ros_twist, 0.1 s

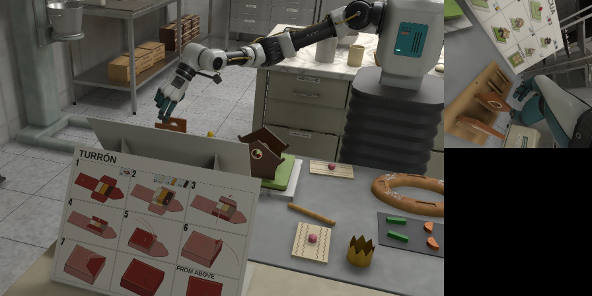R 463 -703 132, 5 -40 -91, 99 11 0, 24, tips 15 27 124, 24 66 126, 6 66 125, -10 40 66, -21 39 60. Base. Camera 1674 -39 730, -83 -31 -46, -38 92 5

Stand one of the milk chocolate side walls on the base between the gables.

twist: {linear: {x: 0.000, y: -0.006, z: -0.053}, angular: {x: 0.00, y: 0.00, z: 0.00}}
gripper: {position: 0.024}
thumb: {thumb_x: 0.000, thumb_y: 0.000, thumb_z: 0.000}
index: {index_x: 0.000, index_y: 0.000, index_z: 0.000}
middle: {middle_x: 0.000, middle_y: 0.000, middle_z: 0.000}
ring: {ring_x: 0.000, ring_y: 0.000, ring_z: 0.000}
little: {little_x: 0.000, little_y: 0.000, little_z: 0.000}
cmd_vel: {linear: {x: 0.000, y: 0.000}, angular: {z: 0.00}}
